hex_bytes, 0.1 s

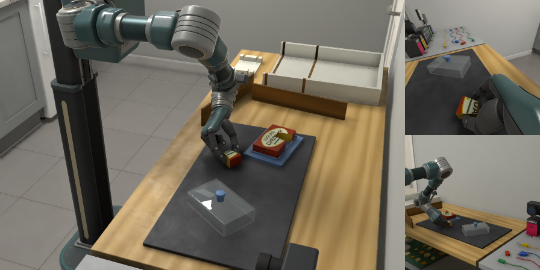R 69 724 1076, 42 72 -56, -79 -2 -62, 15, tips 15 26 124, 15 67 125, 6 45 63, -10 43 56, -22 42 51. Base. Camera 758, 0 52 85, 100 0 0

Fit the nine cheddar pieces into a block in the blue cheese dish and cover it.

7F580380A800800800FFF800800800800800800800800800800800800800800800800800800
